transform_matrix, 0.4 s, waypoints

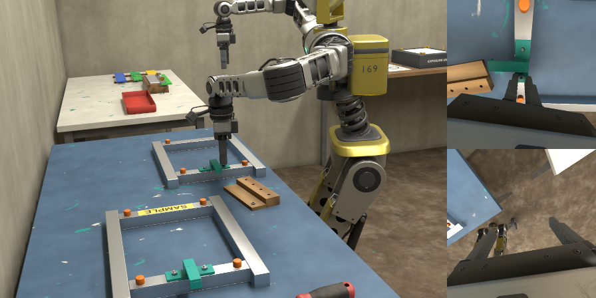R 403 -405 228, 0 0 -100, 0 -100 0, 110. L 362 255 57, 0 0 -100, 13 -99 0, 15. Base. Camera 221 1638 533, 10 -95 -31, -100 -9 -5
right matrix: 1.000 -0.001 0.001 0.403 -0.001 -1.000 -0.001 -0.405 0.001 0.001 -1.000 0.228; gripper: 0.110
left matrix: 0.991 0.135 -0.001 0.362 0.135 -0.991 0.000 0.255 -0.001 -0.001 -1.000 0.057; gripper: 0.015
base: 0.000 0.000 0.000

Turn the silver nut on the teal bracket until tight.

right matrix: 1.000 -0.001 0.000 0.403 -0.001 -1.000 0.000 -0.405 0.000 0.000 -1.000 0.228
left matrix: 0.499 0.867 -0.001 0.362 0.867 -0.499 0.000 0.255 -0.001 0.000 -1.000 0.070
